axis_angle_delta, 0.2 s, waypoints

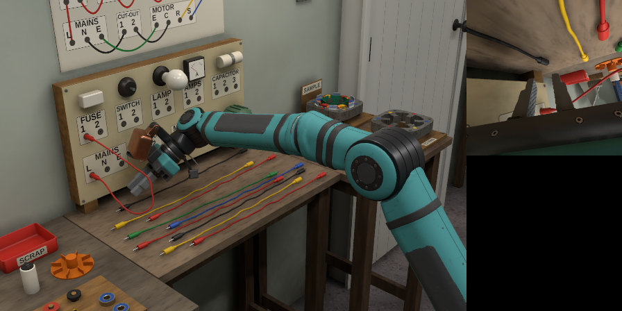R 1019 -249 53, 57 57 -60, -71 70 0, 25. Base. Camera 294 852 723, 34 -84 -41, -93 -37 -3

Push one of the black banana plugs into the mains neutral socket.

position: 1.7 1.7 -3.6; rotation: -0.38 0.47 -0.80 0.9
base: 0.0 0.0 0.0
